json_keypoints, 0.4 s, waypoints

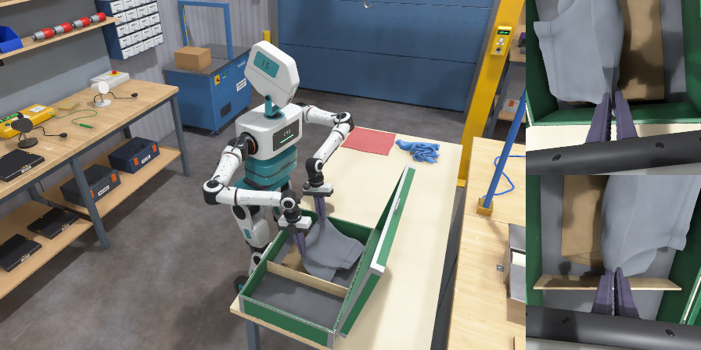R 508 -356 133, 23 6 -97, 94 24 24, 4. L 451 -129 132, 26 -8 -96, -94 -24 -24, 8. Base. Camera 1176 -1301 1319, -56 60 -57, 75 66 -4
{"right": {"points": [479.9, -362.7, 249.8, 496.6, -358.5, 130.4, 519.4, -352.6, 136.2]}, "left": {"points": [419.9, -119.6, 247.4, 438.4, -132.4, 128.7, 464.6, -125.7, 135.4]}, "base": [0.0, 0.0, 0.000]}

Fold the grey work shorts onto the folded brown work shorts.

{"right": {"points": [461.1, -369.7, 232.4, 474.3, -364.6, 112.7, 495.8, -359.2, 117.5]}, "left": {"points": [399.9, -125.6, 230.3, 416.2, -138.4, 111.5, 439.5, -132.4, 116.6]}, "base": [0.1, 0.0, 0.000]}
